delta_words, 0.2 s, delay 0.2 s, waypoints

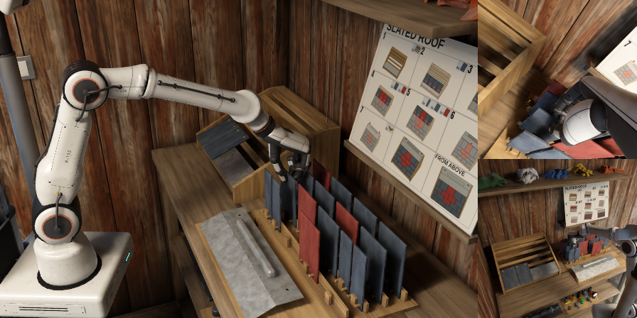R 116 762 1347, 0 100 1, 95 -1 32, 1, tips 22 55 176, 33 77 178, 9 77 177, -14 57 91, -30 56 82. Base. Camera 928, -2 46 89, 100 4 0

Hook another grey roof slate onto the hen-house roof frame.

R up 9 tipaway 0 close 1t503527489i497488495m499488494r500500496l501501496 B500500500
